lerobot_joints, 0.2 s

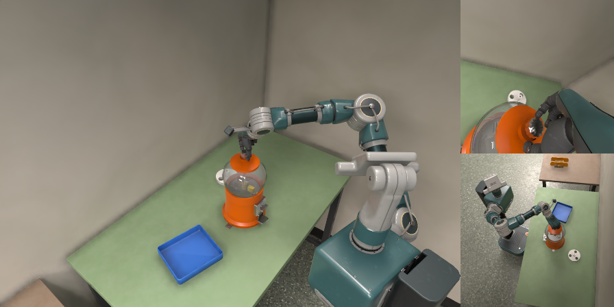R joints 131 25 -114 94 90 -79 83, 585 -44 1172, -1 -1 -100, 95 -31 0, 27, tips 15 18 125, 15 76 125, 7 44 74, -10 40 66, -21 39 59. Torso joints 682. Base. Camera -162 555 1910, 64 -46 -61, -59 -81 -1
{"j1.pos": 131.2, "j2.pos": 24.5, "j3.pos": -113.7, "j4.pos": 93.8, "j5.pos": 89.8, "j6.pos": -79.0, "j7.pos": 83.2, "grip.pos": 28, "thumb_x.pos": 14.9, "thumb_y.pos": 18.0, "thumb_z.pos": 124.5, "index_x.pos": 15.4, "index_y.pos": 75.8, "index_z.pos": 125.1, "middle_x.pos": 6.6, "middle_y.pos": 43.7, "middle_z.pos": 74.2, "ring_x.pos": -9.8, "ring_y.pos": 39.8, "ring_z.pos": 65.8, "little_x.pos": -21.1, "little_y.pos": 39.2, "little_z.pos": 59.2, "t1.pos": 682.4, "forward.pos": 0.0, "left.pos": 0.0, "turn_left.pos": 0.0}

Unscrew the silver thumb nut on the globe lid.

{"j1.pos": 131.7, "j2.pos": 14.1, "j3.pos": -117.7, "j4.pos": 84.1, "j5.pos": 96.2, "j6.pos": -93.2, "j7.pos": 106.5, "grip.pos": 28, "thumb_x.pos": 15.6, "thumb_y.pos": 18.5, "thumb_z.pos": 124.5, "index_x.pos": 15.4, "index_y.pos": 75.9, "index_z.pos": 125.1, "middle_x.pos": 6.6, "middle_y.pos": 43.7, "middle_z.pos": 74.3, "ring_x.pos": -9.9, "ring_y.pos": 39.8, "ring_z.pos": 65.8, "little_x.pos": -21.7, "little_y.pos": 39.3, "little_z.pos": 58.8, "t1.pos": 682.4, "forward.pos": 0.1, "left.pos": -0.1, "turn_left.pos": 0.0}
